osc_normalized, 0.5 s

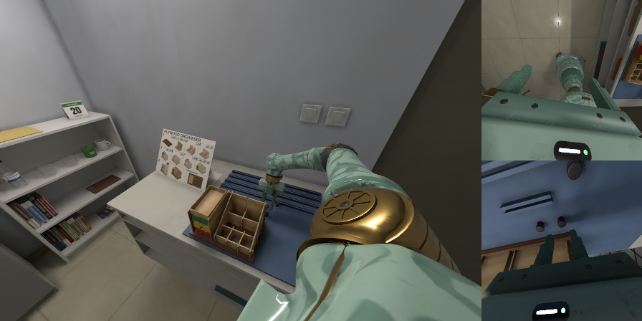R 321 -555 72, -10 38 -92, -97 -26 0, 32. L 402 218 461, 0 0 -100, 0 -100 0, 110. Base. Head -51 33. Camera 95 -70 663, 52 -66 -54, -78 -62 0

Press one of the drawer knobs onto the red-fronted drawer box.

[-0.014, -0.004, -0.100, 0.028, 0.009, 0.001, 0.42, 0.000, 0.000, 0.000, 0.000, 0.000, 0.000, -1.00, 0.000, 0.000, 0.000, 0.000, 0.000]
